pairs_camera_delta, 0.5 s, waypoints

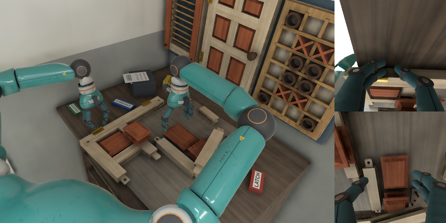R 34 38 952, -5 76 64, 74 -40 53, 97, tips 0 -57 146, 12 56 147, -12 56 146. L -268 54 1011, 18 88 44, 70 -43 57, 18, tips 0 18 146, 12 -17 147, -12 -17 147. Base. Camera 742, 6 -76 -65

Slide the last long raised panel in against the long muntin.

R: position x=+12 y=+23 z=+30 rotation rx=+0.1 ry=+0.2 rz=+0.1 grip=+1 thumb thumb_x=+0 thumb_y=-1 thumb_z=+0 index index_x=+0 index_y=+0 index_z=+0 middle middle_x=+0 middle_y=+0 middle_z=+0 | L: position x=+1 y=+0 z=+0 rotation rx=-0.1 ry=+0.6 rz=+0.6 grip=+1 thumb thumb_x=+0 thumb_y=+0 thumb_z=+0 index index_x=+0 index_y=+0 index_z=+0 middle middle_x=+0 middle_y=-1 middle_z=+0 | base forward=+0 left=+0 turn_left=+0.0
